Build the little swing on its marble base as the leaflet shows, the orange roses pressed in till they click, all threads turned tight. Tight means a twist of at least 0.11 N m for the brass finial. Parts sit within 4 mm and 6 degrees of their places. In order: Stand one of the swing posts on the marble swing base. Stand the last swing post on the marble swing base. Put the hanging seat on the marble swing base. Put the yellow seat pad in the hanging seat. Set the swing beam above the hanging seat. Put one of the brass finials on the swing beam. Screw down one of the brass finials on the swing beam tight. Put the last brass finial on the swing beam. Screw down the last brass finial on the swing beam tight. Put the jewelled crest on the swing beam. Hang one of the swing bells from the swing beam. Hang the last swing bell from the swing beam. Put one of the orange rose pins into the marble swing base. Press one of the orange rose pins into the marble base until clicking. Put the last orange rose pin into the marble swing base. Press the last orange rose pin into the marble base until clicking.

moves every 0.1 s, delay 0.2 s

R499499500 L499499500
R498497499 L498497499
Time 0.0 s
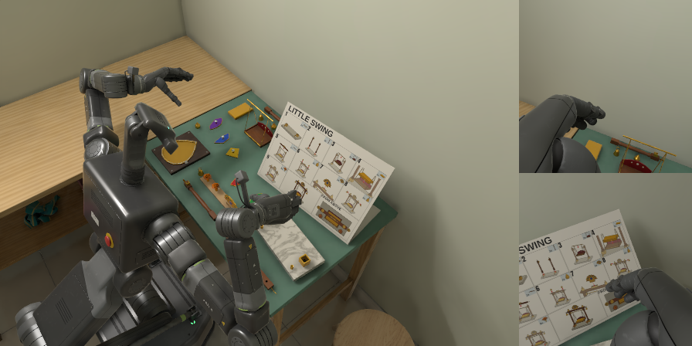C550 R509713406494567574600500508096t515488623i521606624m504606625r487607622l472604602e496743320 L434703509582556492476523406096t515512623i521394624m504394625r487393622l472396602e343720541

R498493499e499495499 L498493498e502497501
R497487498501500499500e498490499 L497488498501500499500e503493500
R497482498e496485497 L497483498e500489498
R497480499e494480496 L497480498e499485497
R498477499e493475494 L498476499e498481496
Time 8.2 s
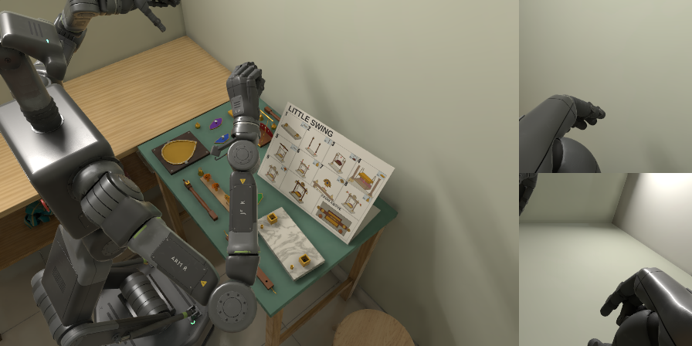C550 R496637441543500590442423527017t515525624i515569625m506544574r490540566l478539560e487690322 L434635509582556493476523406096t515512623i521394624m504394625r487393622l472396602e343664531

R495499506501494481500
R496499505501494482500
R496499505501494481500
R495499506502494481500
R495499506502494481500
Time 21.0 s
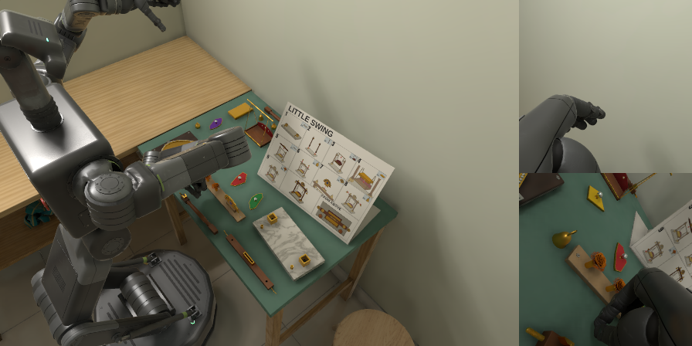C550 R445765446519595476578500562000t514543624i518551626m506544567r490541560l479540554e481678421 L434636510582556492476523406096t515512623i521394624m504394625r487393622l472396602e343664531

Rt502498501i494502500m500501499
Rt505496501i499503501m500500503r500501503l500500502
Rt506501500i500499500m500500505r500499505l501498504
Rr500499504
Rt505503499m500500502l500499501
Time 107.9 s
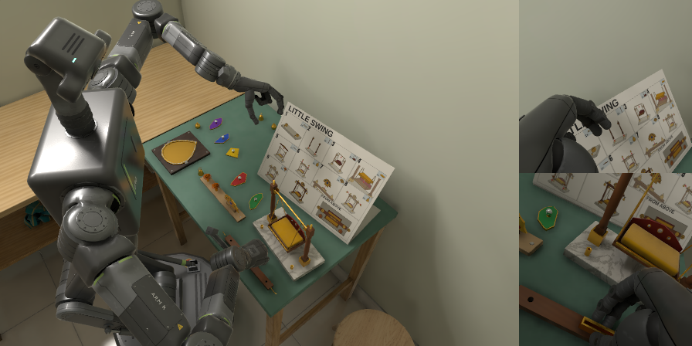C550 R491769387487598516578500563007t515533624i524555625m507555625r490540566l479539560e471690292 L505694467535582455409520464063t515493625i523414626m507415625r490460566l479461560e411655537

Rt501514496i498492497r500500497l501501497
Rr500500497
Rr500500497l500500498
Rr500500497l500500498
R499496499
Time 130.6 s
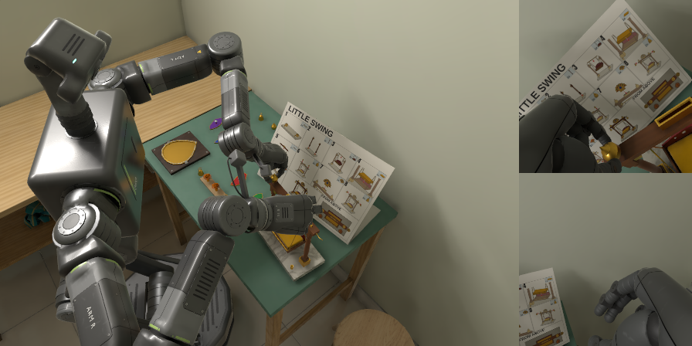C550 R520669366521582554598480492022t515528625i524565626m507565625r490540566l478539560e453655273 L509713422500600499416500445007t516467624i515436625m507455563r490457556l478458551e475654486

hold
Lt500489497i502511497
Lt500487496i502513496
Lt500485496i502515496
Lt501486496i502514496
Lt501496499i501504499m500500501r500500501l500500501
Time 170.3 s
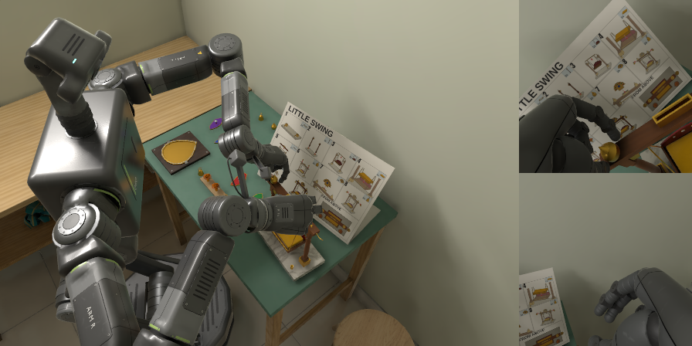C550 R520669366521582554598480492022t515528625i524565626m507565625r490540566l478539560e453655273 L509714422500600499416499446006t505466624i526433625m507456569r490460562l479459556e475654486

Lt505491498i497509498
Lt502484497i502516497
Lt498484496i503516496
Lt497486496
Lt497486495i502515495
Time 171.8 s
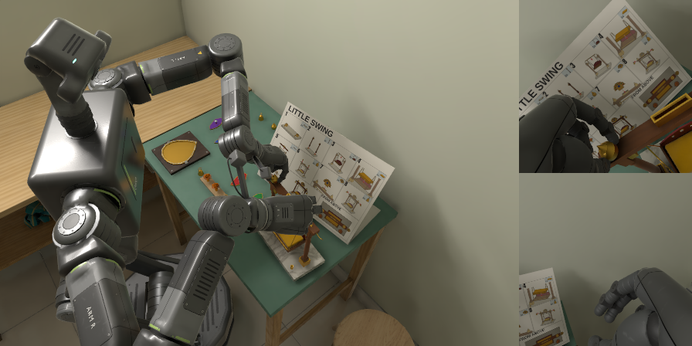C550 R520669366521582554598480492022t515528625i524565626m507565625r490540566l478539560e453655273 L509714422500600499416500445000t502461624i528439625m507456569r490460562l479459556e475654486

Lt504506500i496494500
Lt510508500i489493500
Lt514507500i486494500
Lt512503500i489498500
Lt507495499i495506499
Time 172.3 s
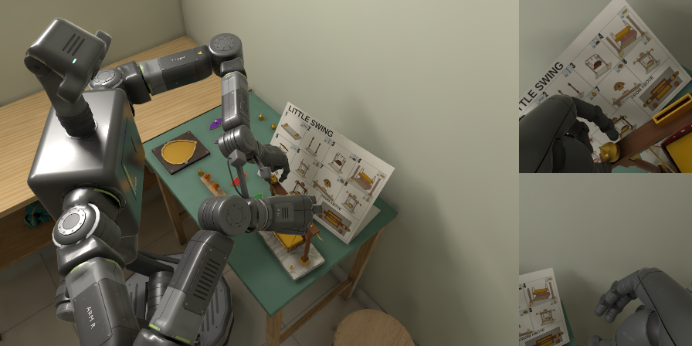C550 R520669366521582554598480492022t515528625i524565626m507565625r490540566l478539560e453655273 L509714422500600499416500446008t507467624i523432625m507456569r490460562l479459556e475654486

Lt503487497i500514497
Lt501483496i502517496
Lt497485496
Li503515496
Lt497485496i504515496
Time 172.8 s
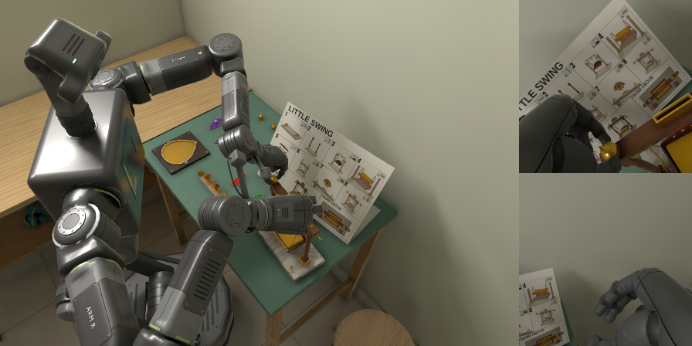C550 R520669366521582554598480492022t515528625i524565626m507565625r490540566l478539560e453655273 L509714422500600499416499446005t516466624i515434625m507456569r490460562l479459556e475654486

Lt498485495i505516495
Lt498483495
Li503517495
Lt501482496i502517495
hold
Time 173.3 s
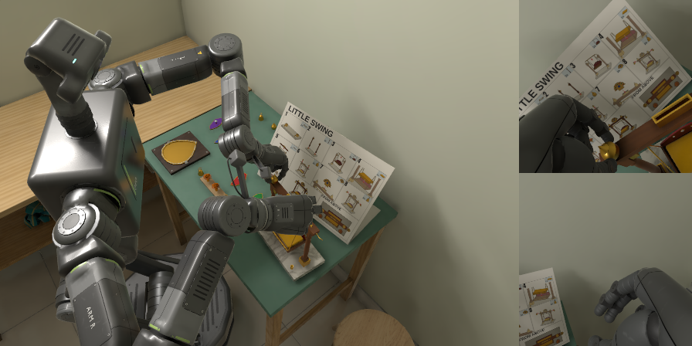C550 R520669366521582554598480492022t515528625i524565626m507565625r490540566l478539560e453655273 L509714422500600499416500445003t509464624i521435625m507456569r490460562l479459556e475654486

Lt504483497i499516496
Lt497499500i503501500
Lt496502500i505499500
Lt497503500i504497500
Lt501505500i499495500
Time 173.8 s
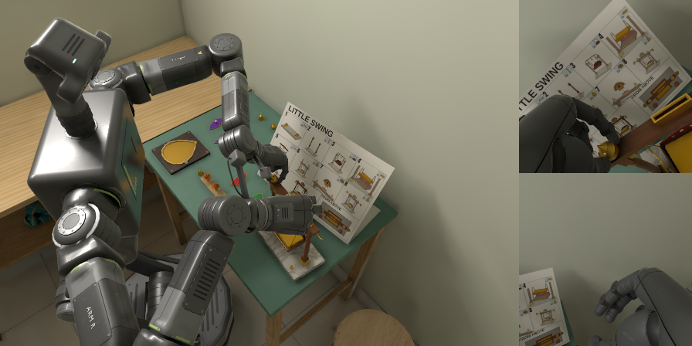C550 R520669366521582554598480492022t515528625i524565626m507565625r490540566l478539560e453655273 L509714422500600499416500445000t502461624i528439625m507456569r490460562l479459556e475654486

Lt508507500i492493500
Lt514508500i487493500
Lt514506500i487496500
Lt508498499i492503499
Lt504489498i498511498
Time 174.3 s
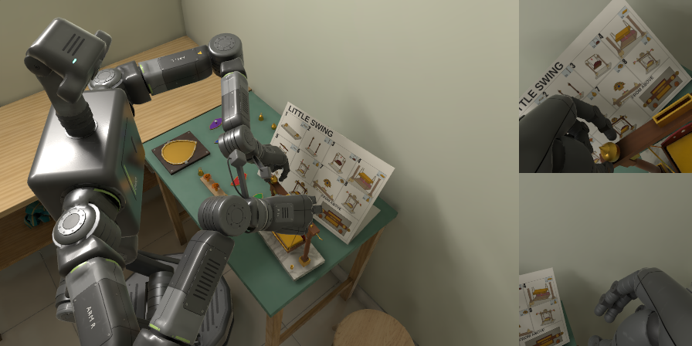C550 R520669366521582554598480492022t515528625i524565626m507565625r490540566l478539560e453655273 L509714422500600499416499446010t511469624i520430625m507456569r490460562l479459556e475654486

Lt501483496i501517497
Lt498485496i503516496
hold
Lt498485495
Lt498484495i504515495
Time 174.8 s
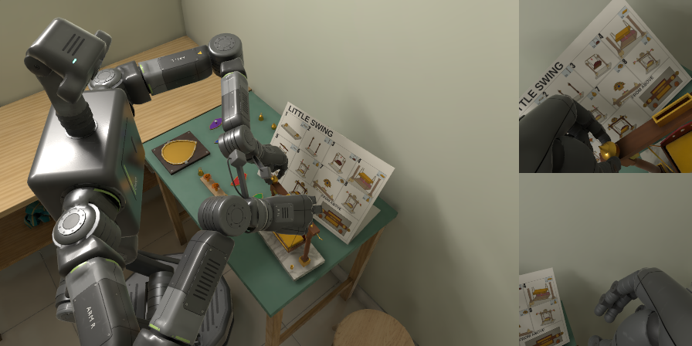C550 R520669366521582554598480492022t515528625i524565626m507565625r490540566l478539560e453655273 L509714422500600499416500445005t515465624i515434625m507456569r490460562l479459556e475654486

Li504516495
Lt499483495i504516495
Lt500482496i502516495
Li501516495
Lt504483497i500516496
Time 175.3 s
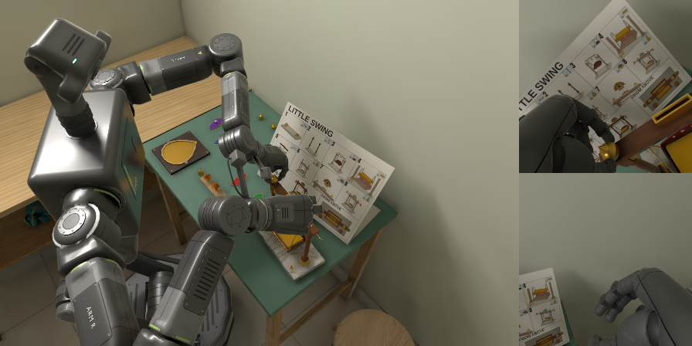C550 R520669366521582554598480492022t515528625i524565626m507565625r490540566l478539560e453655273 L509714422500600499416500445003t508464623i522436625m507456569r490460562l479459556e475655486

Lt497498500i503503500
Lt496501500i504500500
Lt495502500i504498500
Lt499504500i501496500
Lt505507500i495493500
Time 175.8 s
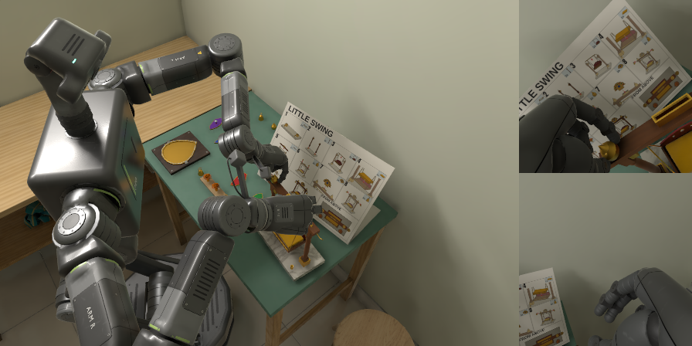C550 R520669366521582554598480492022t515528625i524565626m507565625r490540566l478539560e453655273 L509714422500600499416500445000t502461624i529438625m507456569r490460562l479459556e475654486

Lt512508500i488493500
Lt515506500i486495500
Lt511501499i490500499
Lt506493498i496508498
Lt502485497i501515497
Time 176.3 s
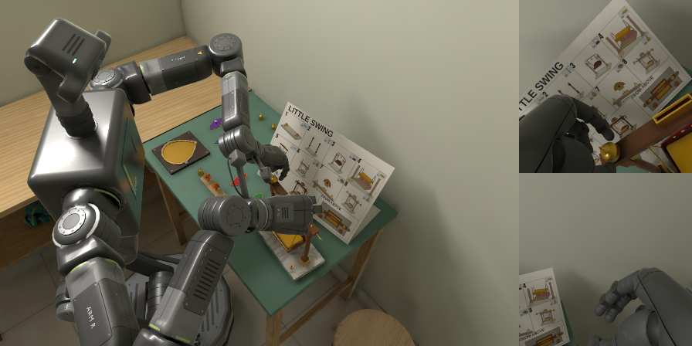C550 R520669366521582554598480492022t515528625i524565626m507565625r490540566l478539560e453655273 L509714422500600499416499445012t513470624i517430626m507456569r490460562l479459556e475654486

Lt501484496i502516497
Lt498486496i503515496
Lt497486496
Lt497485495i504516495
Lt498484495i504516495
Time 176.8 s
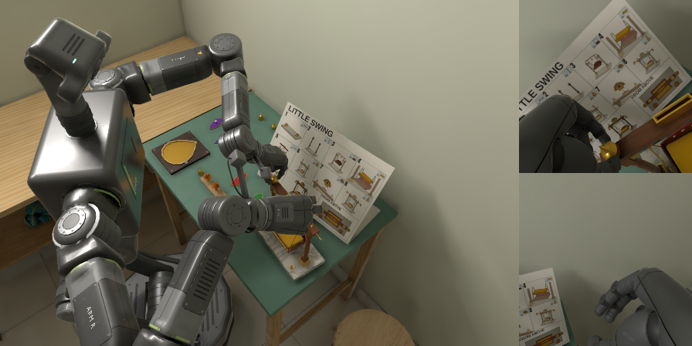C550 R520669366521582554598480492022t515528625i524565626m507565625r490540566l478539560e453655273 L509714422500600499416500445005t515465624i515434625m507456569r490460562l479459556e475654486

Lt499483495i504516495
Lt500482496i503516496
Li502516495
Lt503482497i501516496
Li499516495
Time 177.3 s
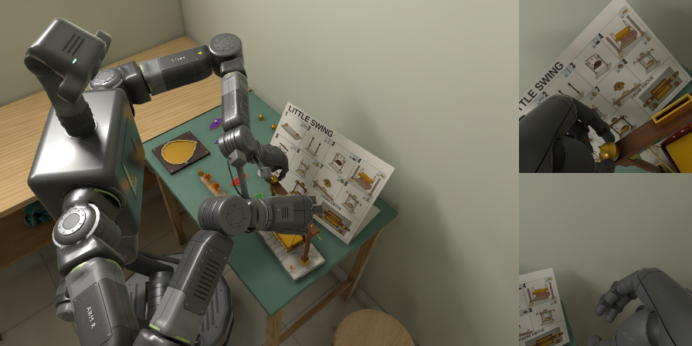C550 R520669366521582554598480492022t515528625i524565626m507565625r490540566l478539560e453655273 L509714422500600499416500445002t507463624i523436625m507456569r490460562l479459556e475654486

Lt497499500i504501500
Lt496503500i505498500
Lt497504500i503497500
Lt503507500i498494500
Lt510508500i491493500
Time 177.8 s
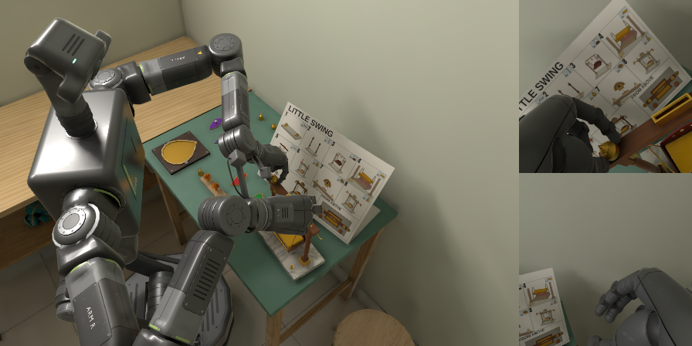C550 R520669366521582554598480492022t515528625i524565626m507565625r490540566l478539560e453655273 L509714422500600499416500445000t501461624i530438625m507456569r490460562l479459556e475654486

Lt514507500i486494500
Lt513503500i488498500
Lt507496499i493504499
Lt503488497i499512497
Lt501484496i502517496
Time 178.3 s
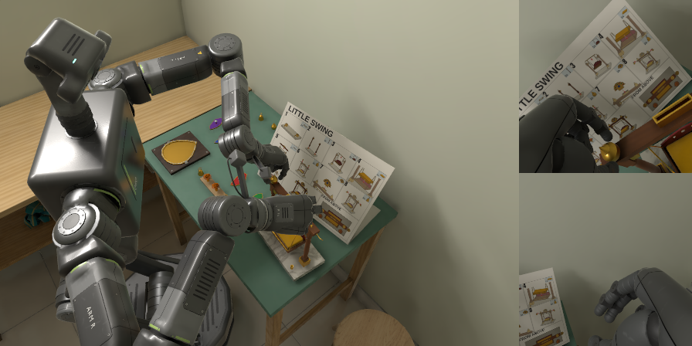C550 R520669366521582554598480492022t515528625i524565626m507565625r490540566l478539560e453655273 L509714422500600499416499445011t515469624i516430625m507456569r490460562l479459556e475654486

Lt498485496i503516496
hold
Lt497485496i503516496
Li504516495
Lt499483495i504516495
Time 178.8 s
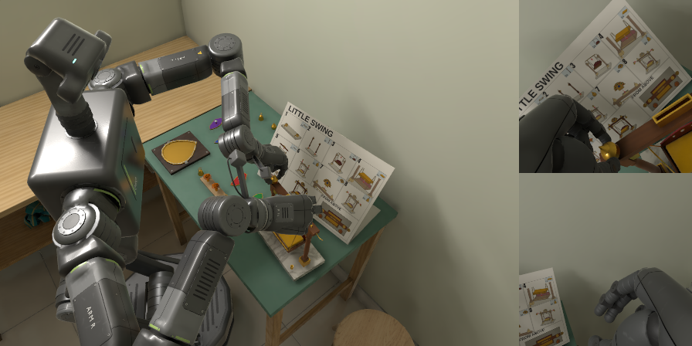C550 R520669366521582554598480492022t515528625i524565626m507565625r490540566l478539560e453655273 L509714422500600499416499445005t513465624i516434625m507456569r490460562l479459556e475654486

Lt500482495i504516495
Lt501482496
Lt503482496i501516495
Li500516495
Lt498498500i504503500
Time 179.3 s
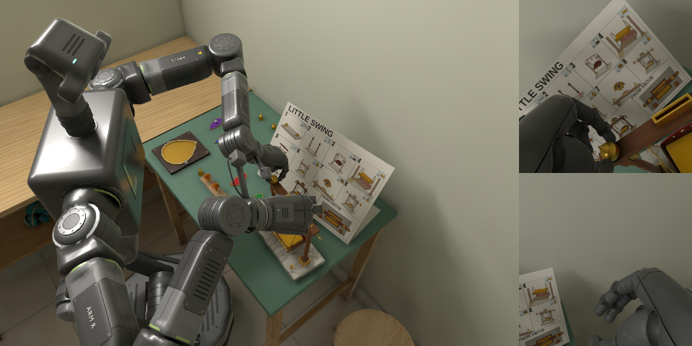C550 R520669366521582554598480492022t515528625i524565626m507565625r490540566l478539560e453655273 L509714422500600499416500445001t506462624i523437625m507456569r490460562l479459556e475655486

Lt496502500i505500500
Lt496503500i504498500
Lt500505500i500496500
Lt506507500i493493500
Lt513508500i487493500
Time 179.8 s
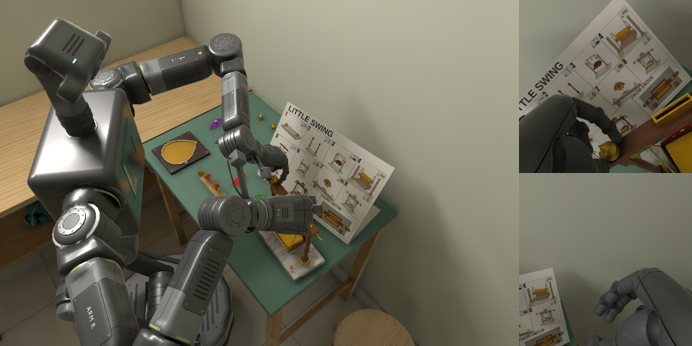C550 R520669366521582554598480492022t515528625i524565626m507565625r490540566l478539560e453655273 L509714422500600499416500445001t501463624i530437625m507456569r490460562l479459556e475654486

Lt514505500i486495500
Lt510500499i491501499
Lt505491498i497509498
Lt502485496i502516497
Lt498485496i503516496
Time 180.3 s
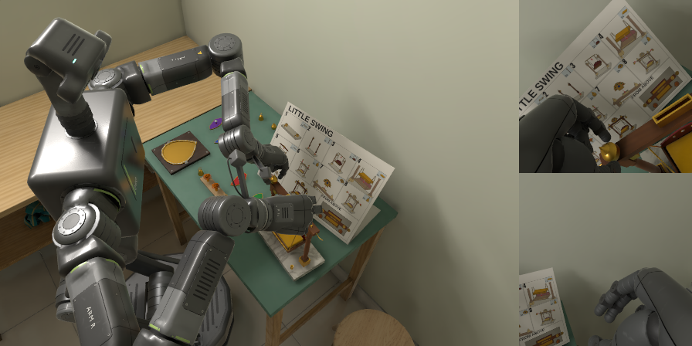C550 R520669366521582554598480492022t515528625i524565626m507565625r490540566l478539560e453655273 L509714422500600499416499445008t516467623i515433625m507456569r490460562l479459556e475654486

Lt497486496
Lt497485496
Li503515496
Lt498484496i504516496
Lt499483496i505516496
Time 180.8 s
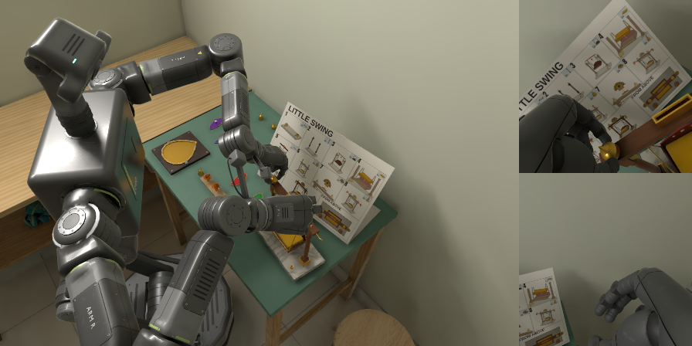C550 R520669366521582554598480492022t515528625i524565626m507565625r490540566l478539560e453655273 L509714422500600499416500445005t513465624i516434625m507456569r490460562l479459556e475654486

Lt500482495i504517495
Lt501482496
Li499517495
Lt505487498i498514496
Lt503492499i499509498
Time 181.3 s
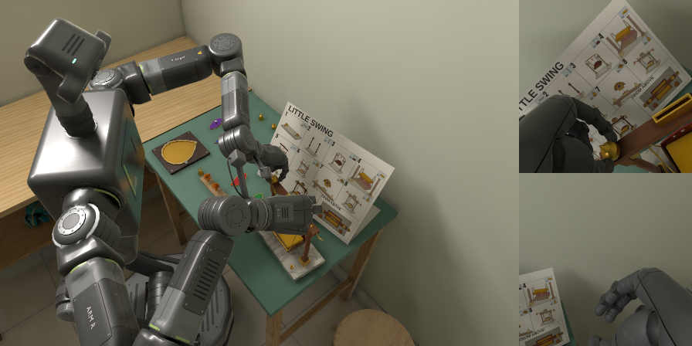C550 R520669366521582554598480492022t515528625i524565626m507565625r490540566l478539560e453655273 L509714422500600499416500445000t506462624i525437625m507456569r490460562l479459556e475654486

Lt497498499i503502499
Lt494501499i505499499
Lt497503499i502497499
Lt503507500i496493500
Lt510508500i489492500
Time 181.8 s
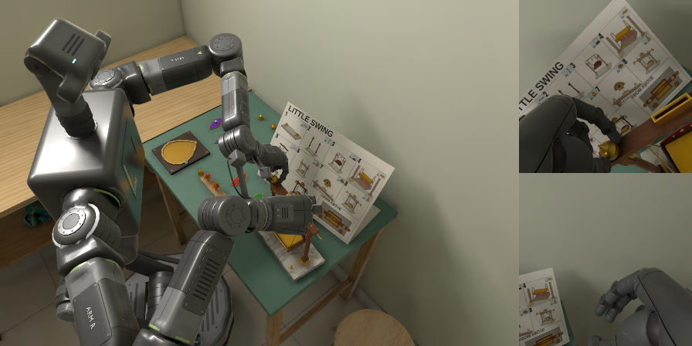C550 R520669366521582554598480492022t515528625i524565626m507565625r490540566l478539560e453655273 L509714422500600499416499445000t501462624i531438625m507456569r490460562l479459556e475654486

Lt513507500i487494500
Lt499499500i501501500
Lt502503501i498502501m500501503r500500502l500501501
Lt503504501i495503501m499501505l500502503
Li492501500
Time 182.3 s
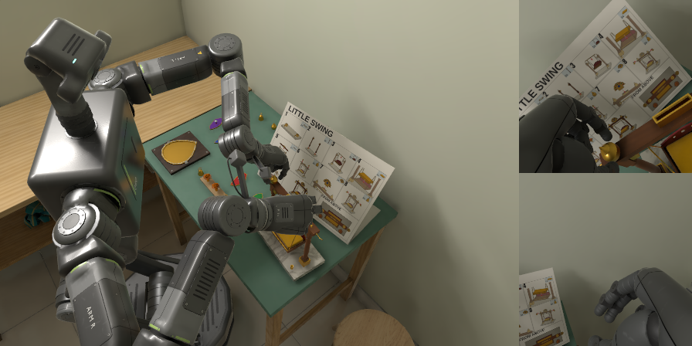C550 R520669366521582554598480492022t515528625i524565626m507565625r490540566l478539560e453655273 L509714422500600499416499445010t509468624i522431625m507456569r490460562l479459556e475654486

Lt504494500i496499500r500500503l500501503
Lt501493500i499505500
hold
Lt500496500i500504500
Lt501493498i501505498r500500499l500500499
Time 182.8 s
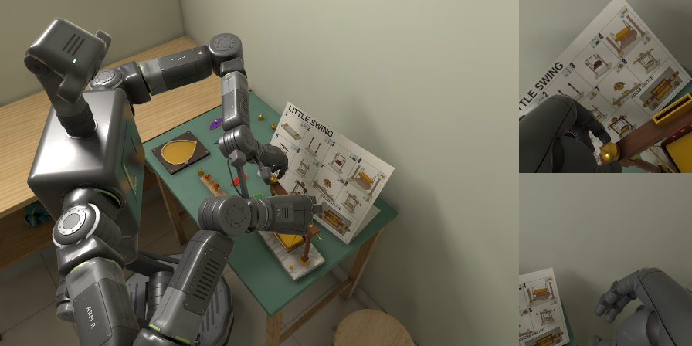C550 R520669366521582554598480492022t515528625i524565626m507565625r490540566l478539560e453655273 L509714422500600499416499445007t515467625i515433626m506457574r490460566l478461560e475654486

Lt501488496i501510497m500500497r500500497l501499498
Lt501485495i502514496l501500497
Lm500500497r500500497l501499497
Li502515496m500500497r500500497
Lm500500497l501500498
Li502514496m500500497r500500497l500500498
hold
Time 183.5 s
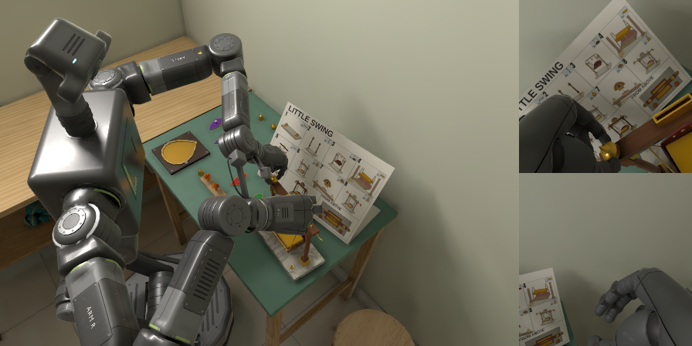C550 R520669366521582554598480492022t515528625i524565626m507565625r490540566l478539560e453655273 L509714422500600499416499445005t515466625i515435626m506457569r491460561l479460556e475655486

Lm500500497r499500497l500500498
hold
Lt501486495m500500497r500499498l500499498
hold
Lm500499498r500499498l500499498
hold
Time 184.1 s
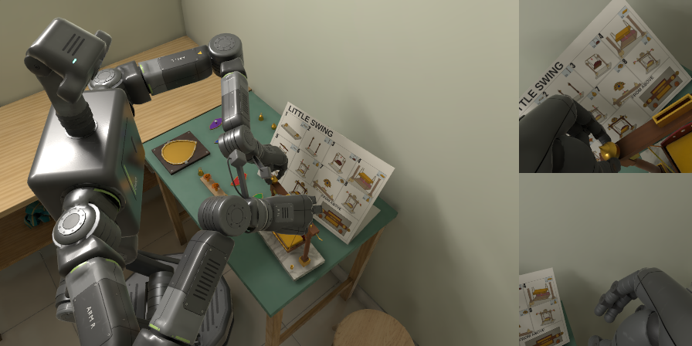C550 R520669366521582554598480492022t515528625i524565626m507565625r490540566l478539560e453655273 L509714422500600499416500445005t515466624i515434626m506456564r490459557l478459552e475655486

hold
Lm500499499r500498499l500499499
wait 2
Lt501489497i502511497m500500501r500501501l500500501
Lt500501500i500499500m500501502r500501502l500501502
Lt500505500i500495500m500501503r500501503
Lm500500503l501501502
Lt501503500m500500503r500501502
Li499499500l501500502
Lt502500500m500500502r500500502
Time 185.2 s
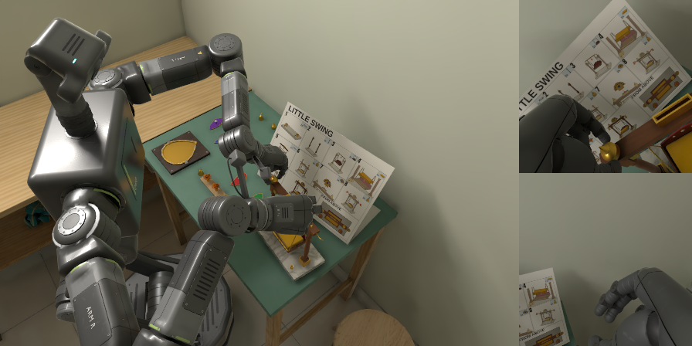C550 R520669366521582554598480492022t515528625i524565626m507565625r490540566l478539560e453655273 L509714422500600499416500446012t515470624i515430626m506455566r490459559l478459553e475654486

Lt501496499i500504499
Lt501489498i502511499r500500501
Lt500483496i502517497m500500501l500500501
Lt497485496i503517496r500500501
Lm500500501
Lt497486496r500500501
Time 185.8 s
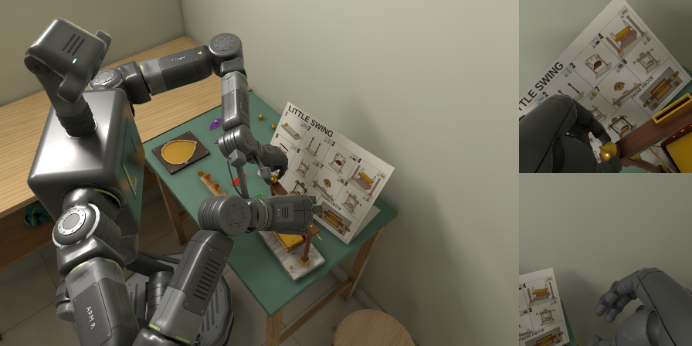C550 R520669366521582554598480492022t515528625i524565626m507565625r490540566l478539560e453655273 L509714422500600499416500445006t516465624i515434626m506456568r491459561l479459555e475654486

Lt497485496i503516496
Lt497484495i504516495m500500501
Lt497483495i505517495
Lt497482496
Lt498481496i502518495
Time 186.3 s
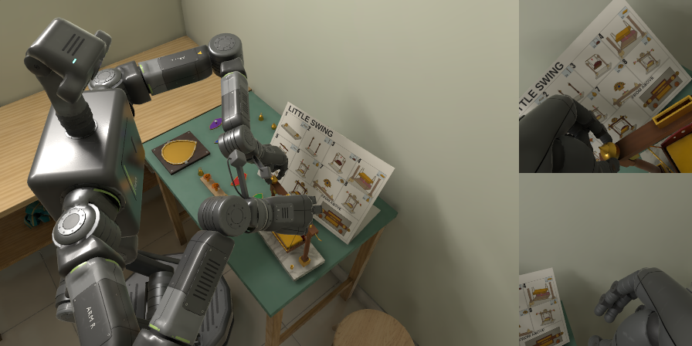C550 R520669366521582554598480492022t515528625i524565626m507565625r490540566l478539560e453655273 L509714422500600499416500445005t513465625i518434626m506456569r491459562l478459555e475654486

hold
Lt495499500i504501500
Lt492507501i506489503
Lt491508501i508487503
Lt496506500i503492501
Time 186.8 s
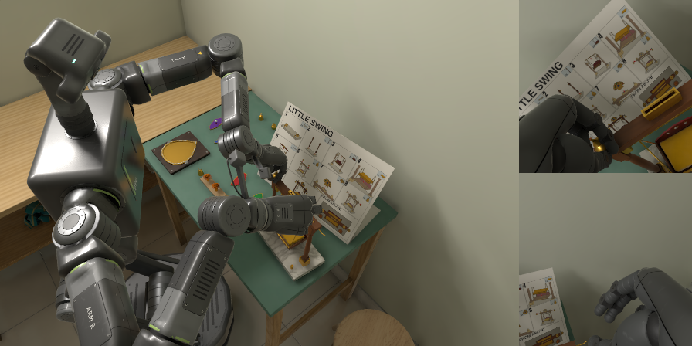C550 R520669366521582554598480492022t515528625i524565626m507565625r490540566l478539560e453655273 L509714421500600499416499446000t506457624i524447623m506456570r491459562l478459555e475655486

Lt504507500i496493500
Lt512508500i489493500
Lt515506500i487494500
Lt511502499i490499500
Lt506494498i496507499
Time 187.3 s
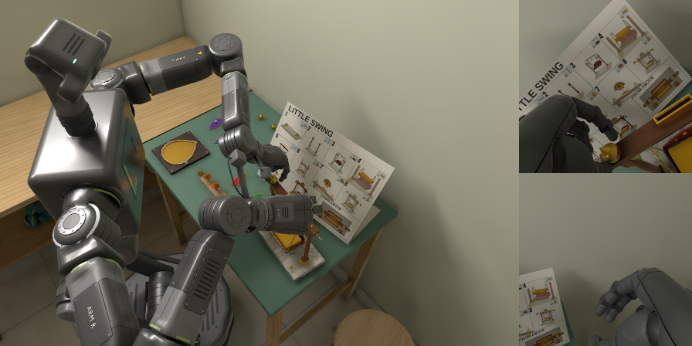C550 R520669366521582554598480492022t515528625i524565626m507565625r490540566l478539560e453655273 L509714422500600499416499445009t508468625i522431625m506456570r491459562l478459555e475654486

Lt502486497i501515498
Lt501483496i502517497
Lt497486497
Lt497486496i503515496
Lt497485495i504516495
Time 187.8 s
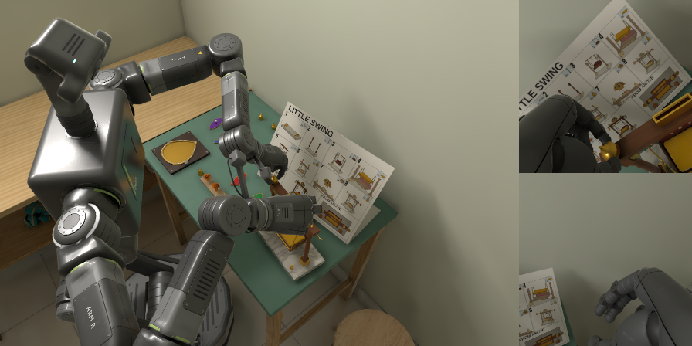C550 R520669366521582554598480492022t515528625i524565626m507565625r490540566l478539560e453655273 L509714422500600499416500445005t516465624i515434626m506456570r491459562l478459555e475654486

Li504516495
Lt497483495i504516495
Lt497482496i504517495l500501501
Lt497481496
Li502517495
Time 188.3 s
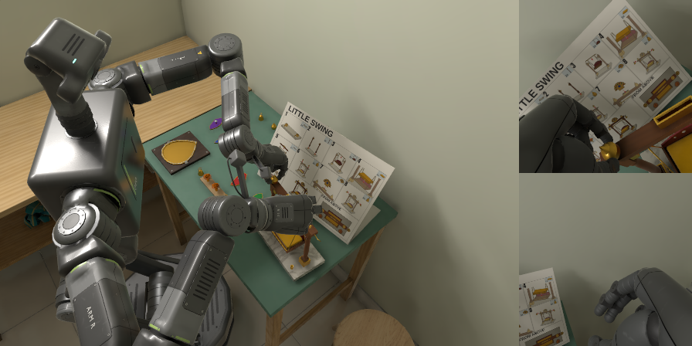C550 R520669366521582554598480492022t515528625i524565626m507565625r490540566l478539560e453655273 L509714422500600499416500445005t513465625i519435626m506456570r491459562l478459555e475654486

Lt500481496i500518495
Lt500488498i500512497
Lt497497499i502503499
Lt492507500i506489502
Lt493507500i505488502
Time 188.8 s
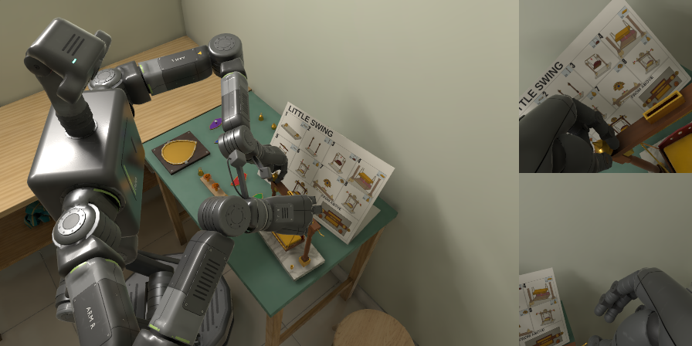C550 R520669366521582554598480492022t515528625i524565626m507565625r490540566l478539560e453655273 L509714421500600499416499446000t507457624i524447623m506456570r491459562l478460556e475655485

Lt499509500i499489501
Lt508508500i492492501
Lt513507500i487494500
Lt499500500i501500500
Lt501502501i499502500m500500502r500500501
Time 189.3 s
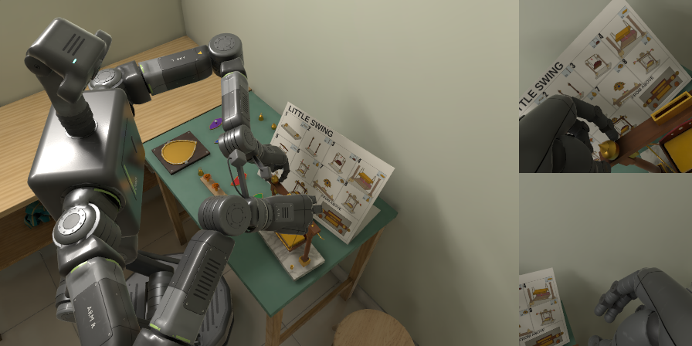C550 R520669366521582554598480492022t515528625i524565626m507565625r490540566l478539560e453655273 L509714422500600499416499445008t506467625i523432626m506456570r491459562l478460556e475654486

Lt505505500i497502500m500501504r500501503l501501502
Ll501501503
Lt506499499i495499499r499500503
Lt502492500i498504500m500500501
Lt501494500
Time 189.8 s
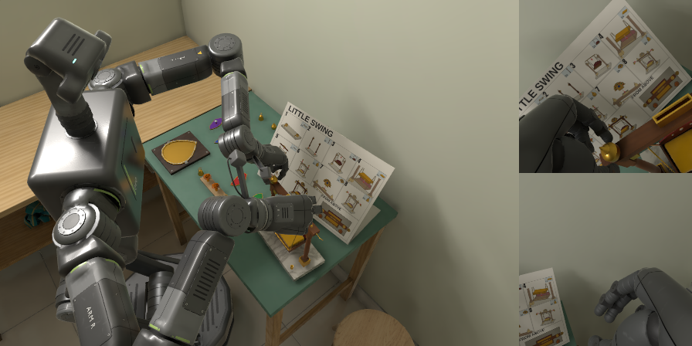C550 R520669366521582554598480492022t515528625i524565626m507565625r490540566l478539560e453655273 L509714422500600499416499446013t514472625i516432625m506457574r490460565l479461559e475654486

Lt500495500
Lt500495499i500504499
Lt501489496i501510497m500500498r500500498l500499498
Lt502483494i502516495m500500497r500500497l501500497
Lt502482493i503517494m500500497l501500497
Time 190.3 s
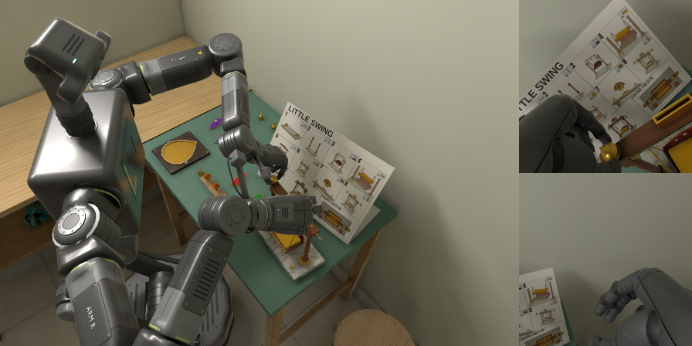C550 R520669366521582554598480492022t515528625i524565626m507565625r490540566l478539560e453655273 L509714422500600499416500446007t515467625i515434626m506457574r490460566l479461559e475654486

Lt502482494i503518494m500500497r500500497l501500497
Lm500500497r500500497
Li502517495m500500497l500500498
Lm500500497r500499497l500500498
Lt503473489i504526490m500500497l500499498
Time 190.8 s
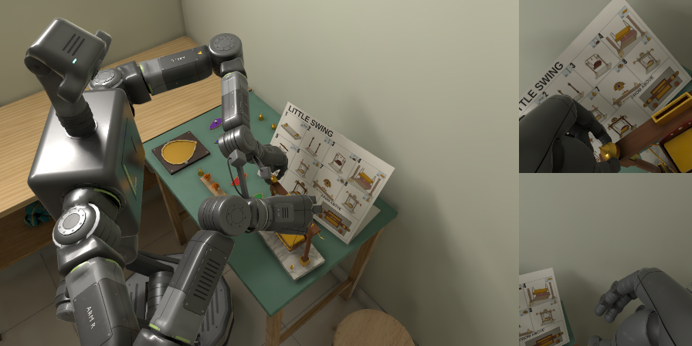C550 R520669366521582554598480492022t515528625i524565626m507565625r490540566l478539560e453655273 L509714422500600499416500446005t515466624i516435625m507456569r490460561l479461555e475655486

Lt504466484i506532485m500500497r500499497l500499498
Li506533485m500500497
Lt505466483i506533484r500499498l500499498
Lm500499498
hold
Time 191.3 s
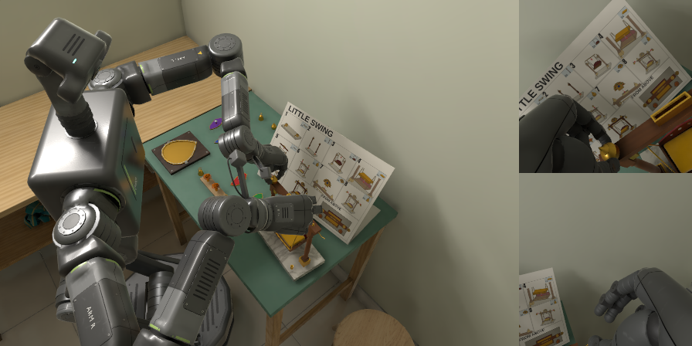C550 R520669366521582554598480492022t515528625i524565626m507565625r490540566l478539560e453655273 L509714422500600499416500446004t514465624i515436625m507456565r490459557l479460552e475655486

Lm500499499r500499499l500499500
L498498500500502500500
L498497500500506500500
L499498501500508500500
L499498502500508500500
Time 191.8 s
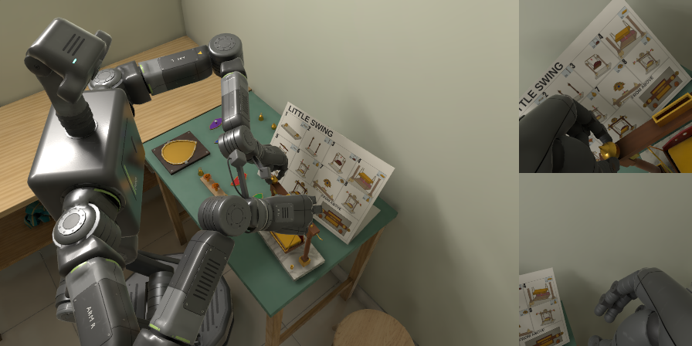C550 R520669366521582554598480492022t515528625i524565626m507565625r490540566l478539560e453655273 L509714421500600500415500447004t515465624i517435625m507455563r490457556l478458551e475654486

L499498502499508500500
L498499501499509500500
L498499501500509500500
L499498500500509500500
L499498500500509500500
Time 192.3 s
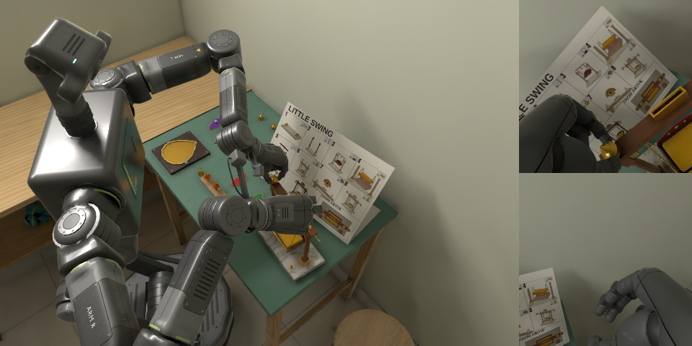C550 R520669366521582554598480492022t515528625i524565626m507565625r490540566l478539560e453655273 L509714422500600499408500461004t517465624i516436625m507455563r490457556l478458551e473654490

L499499501499509500500
L499499501499509500500
L499498500500509500500t500467484
L499498500500507500500
hold
